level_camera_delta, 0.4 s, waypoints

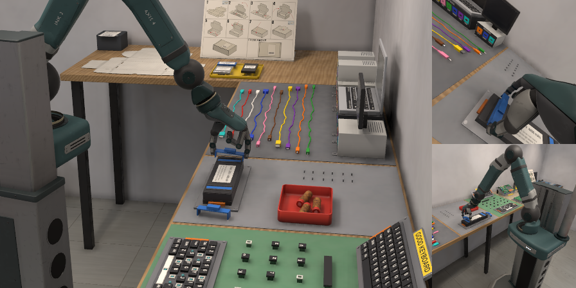R 35 619 1618, -6 99 13, 98 8 -16, 47, tips 15 5 125, 15 89 126, 6 45 63. Base. Camera 681, 0 35 94, 100 0 0

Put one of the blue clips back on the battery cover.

R497506501501501499485t501519499i501480499m500500501 B500500500
